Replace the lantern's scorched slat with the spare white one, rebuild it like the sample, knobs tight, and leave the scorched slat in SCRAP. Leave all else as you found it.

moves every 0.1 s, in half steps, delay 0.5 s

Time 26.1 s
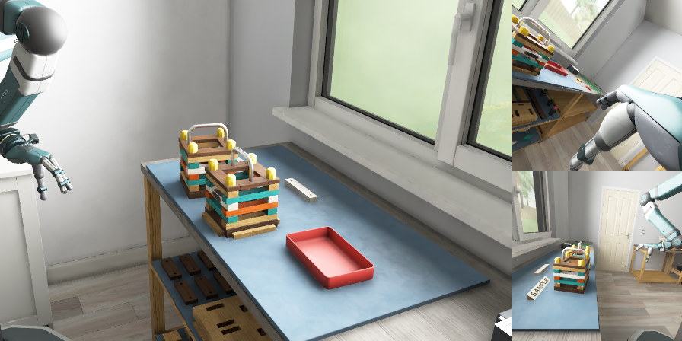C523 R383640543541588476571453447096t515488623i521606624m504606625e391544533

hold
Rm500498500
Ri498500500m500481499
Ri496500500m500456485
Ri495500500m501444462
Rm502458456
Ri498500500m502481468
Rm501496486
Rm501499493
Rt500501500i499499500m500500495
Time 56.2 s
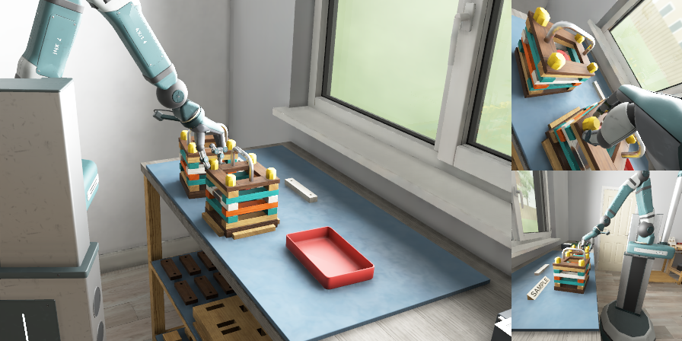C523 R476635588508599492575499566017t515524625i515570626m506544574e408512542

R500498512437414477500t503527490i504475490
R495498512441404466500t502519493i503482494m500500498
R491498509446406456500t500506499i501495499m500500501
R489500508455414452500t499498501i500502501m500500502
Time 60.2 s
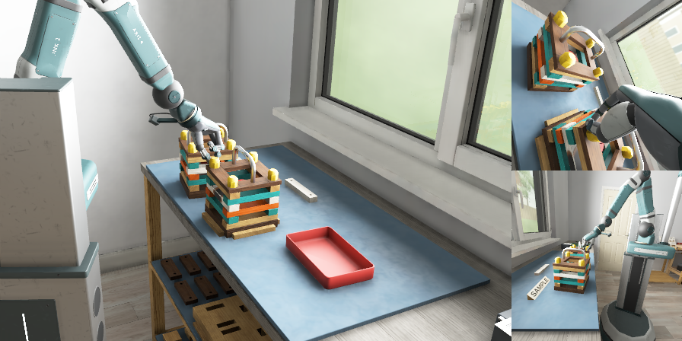C523 R475635589520597487564498577000t523542620i516564624m506543571e407512543

R502498508458448491500t502520495i502484495m500500498
R500498512437414477500t504535486i505469486m500500497
R497498511439404467500t503532488i505473488
R493498508445404455500t499510498i501492498m500500501
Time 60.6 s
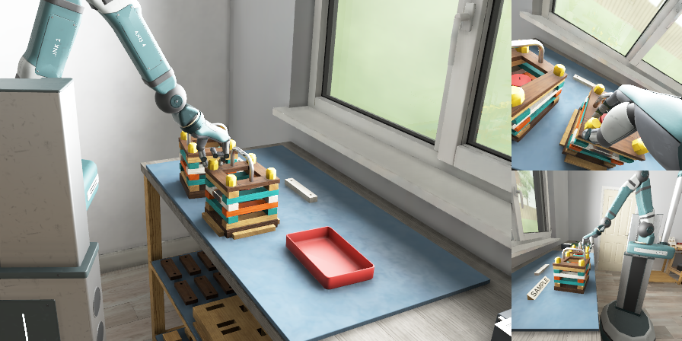C523 R476635588496596526598499519013t516526625i515565626m506543574e408512541

R490500508459418454500t497496501i499503501
R498498501492482490500t496494500i500505500m500500502
R508498498526552531500t496493500i500507500
R512498493547586545500t497494499i500507500
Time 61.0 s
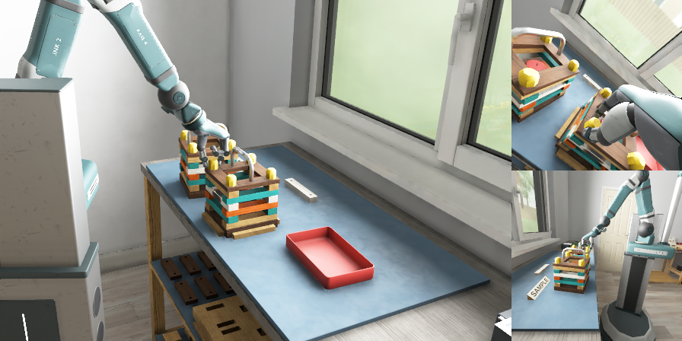C523 R475636588501600500585499553009t518529625i516562625m507543572e408512542

R509500491555594538500t498509499i500496500
R502502487563592527500t499509499i500494500
R499502487560578517500
R501498497513516502500t501502500i500498500
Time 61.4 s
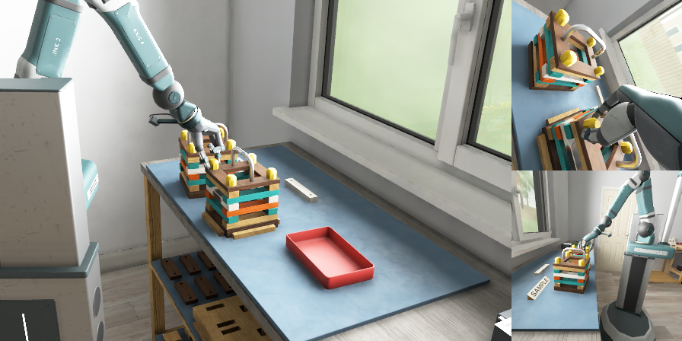C523 R475635588519597486564498577015t517525625i515566626m507543574e407512543

R501498506460448490500t502517495i502483494m500500499
R500498512437414477500t503531488i505469487m500500497
R495498512439406467500t502524491i504477491m500500498
R491498509446406456500t499507499i501493499m500500501
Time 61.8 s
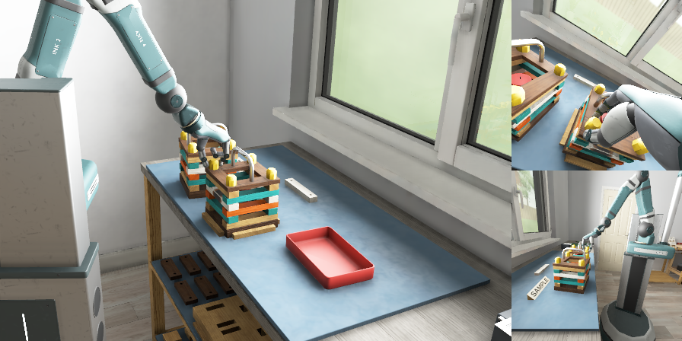C523 R476636588496597526598499519012t514527625i515566626m507543574e408512541

R490500508459418454500t498497501i499503501
R499498503492482489500t498495500i499505500
R508498498526552531500t498494500i500507500
R511498494547588545500
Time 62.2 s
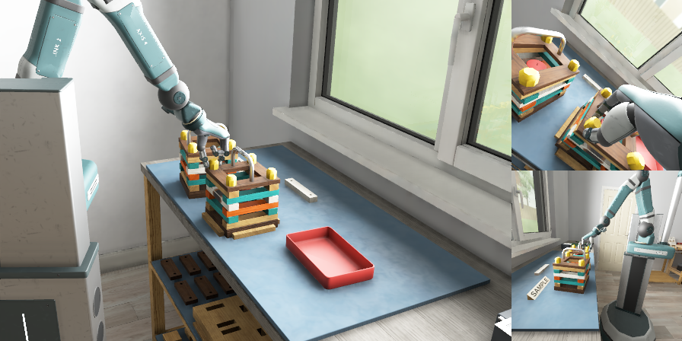C523 R476636588501600500584499554009t517529625i516563625m507543572e408512542

R507498492555594538500t499508500i500494500
R502500487563594527500t500509499i500493499
R499502487560580517500i500493499
R500502496513516502500t501509498i501491498
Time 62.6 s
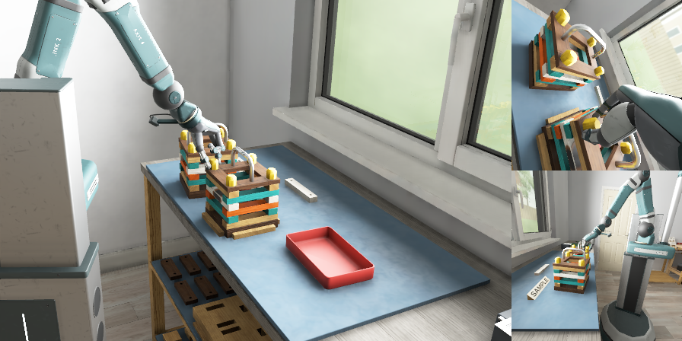C523 R475635588519597486563499578015t516525625i515567626m507543574e407512543

R501498506460448490500t503524492i504476492m500500498
R500496512439414476500t504538483i507463482m500500497
R495498512441406466500t503533486i505468485m500500498
R491500509446406456500t501511497i501490497m500500501
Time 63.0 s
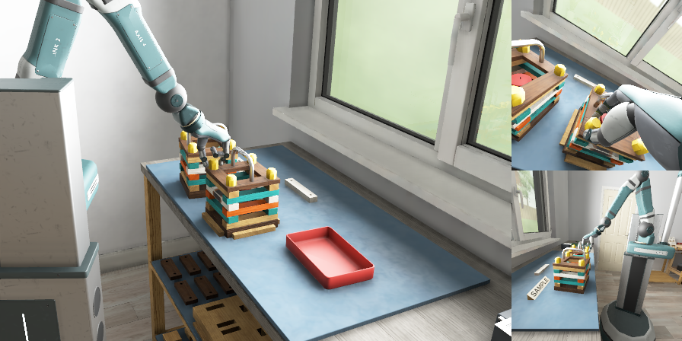C523 R476635588496597526598499519012t514528625i515566626m507543574e408512541

R490500508455414452500t499498500i499503500m500500502
R493500504473446467500t499496500i499505500
R496500502491480487500t498495500i499506500m500500501
Rt499497500
